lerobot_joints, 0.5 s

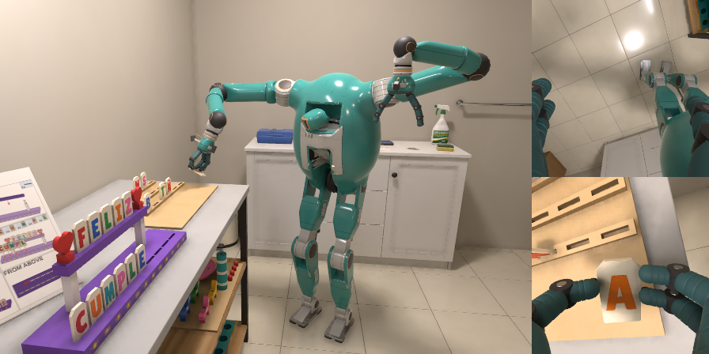R joints 62 82 -69 112 55 -71 -138, 479 -413 78, 35 -28 -89, -92 -26 -29, 33, tips 0 -27 130, 12 24 131, -12 24 131. L joints 112 111 -79 131 -61 98 -45, 272 354 325, 0 0 -100, 0 -100 0, 126, tips 0 75 145, 12 -74 147, -12 -74 147. Torso joints 482. Base. Camera 1597 694 488, -80 -53 -27, -55 83 0
{"right_j1.pos": 62.2, "right_j2.pos": 81.7, "right_j3.pos": -69.2, "right_j4.pos": 111.7, "right_j5.pos": 55.4, "right_j6.pos": -71.3, "right_j7.pos": -138.0, "right_grip.pos": 26, "right_thumb_x.pos": 0.0, "right_thumb_y.pos": -26.6, "right_thumb_z.pos": 129.6, "right_index_x.pos": 11.5, "right_index_y.pos": 23.6, "right_index_z.pos": 130.8, "right_middle_x.pos": -11.5, "right_middle_y.pos": 23.8, "right_middle_z.pos": 131.0, "left_j1.pos": 112.2, "left_j2.pos": 111.4, "left_j3.pos": -78.6, "left_j4.pos": 130.5, "left_j5.pos": -60.7, "left_j6.pos": 98.2, "left_j7.pos": -45.2, "left_grip.pos": 100, "left_thumb_x.pos": 0.0, "left_thumb_y.pos": 75.1, "left_thumb_z.pos": 145.4, "left_index_x.pos": 11.5, "left_index_y.pos": -74.0, "left_index_z.pos": 146.5, "left_middle_x.pos": -11.5, "left_middle_y.pos": -74.1, "left_middle_z.pos": 146.5, "t1.pos": 482.0, "forward.pos": 0.0, "left.pos": 0.0, "turn_left.pos": 0.0}

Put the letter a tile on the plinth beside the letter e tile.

{"right_j1.pos": 64.6, "right_j2.pos": 73.2, "right_j3.pos": -74.7, "right_j4.pos": 116.0, "right_j5.pos": 32.8, "right_j6.pos": -84.4, "right_j7.pos": -133.9, "right_grip.pos": 15, "right_thumb_x.pos": 0.0, "right_thumb_y.pos": -23.1, "right_thumb_z.pos": 128.3, "right_index_x.pos": 11.5, "right_index_y.pos": 21.5, "right_index_z.pos": 130.4, "right_middle_x.pos": -11.5, "right_middle_y.pos": 20.9, "right_middle_z.pos": 129.3, "left_j1.pos": 112.2, "left_j2.pos": 111.4, "left_j3.pos": -78.6, "left_j4.pos": 130.5, "left_j5.pos": -60.7, "left_j6.pos": 98.2, "left_j7.pos": -45.2, "left_grip.pos": 100, "left_thumb_x.pos": 0.0, "left_thumb_y.pos": 75.1, "left_thumb_z.pos": 145.4, "left_index_x.pos": 11.5, "left_index_y.pos": -74.0, "left_index_z.pos": 146.5, "left_middle_x.pos": -11.5, "left_middle_y.pos": -74.1, "left_middle_z.pos": 146.5, "t1.pos": 482.0, "forward.pos": 0.2, "left.pos": 0.1, "turn_left.pos": 0.0}
